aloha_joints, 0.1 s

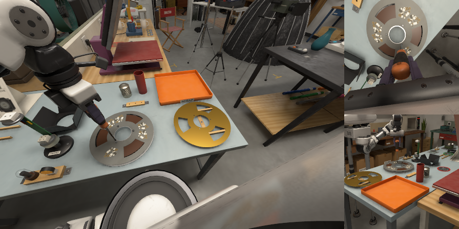R joints -89 109 53 122 53 107 6, 530 108 191, 1 0 -100, -79 -61 -1, 31. Torso joints 525. Base. Camera 242 -28 453, 61 -23 -76, -36 -93 0
[-1.547, 1.904, 0.921, 2.138, 0.919, 1.876, 0.108, 0.29, 0.525, 0.000, 0.000, 0.000]

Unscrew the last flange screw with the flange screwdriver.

[-1.535, 1.891, 0.917, 2.134, 0.928, 1.890, 0.607, 0.20, 0.525, 0.000, 0.000, 0.000]
